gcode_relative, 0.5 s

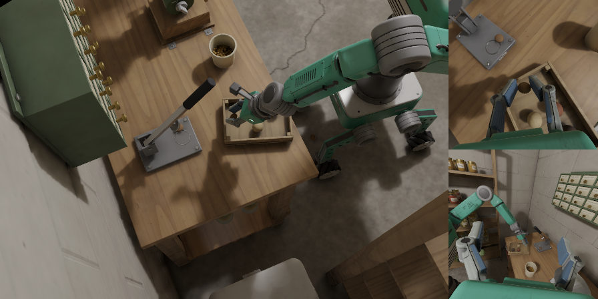R 424 -233 545, 29 95 -10, 95 -30 -10, 116. L 629 163 80, 51 -31 -80, -53 -85 0, 23. Camera 765 720 1425, -6 -33 -94, -96 29 -4

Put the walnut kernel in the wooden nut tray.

T1 G91 G1 X0.3 Y0.3 Z-0.1
T2 G91 G1 X-13.5 Y-3.4 Z-50.1 A1.9 B2.9 C4.4 S33.4
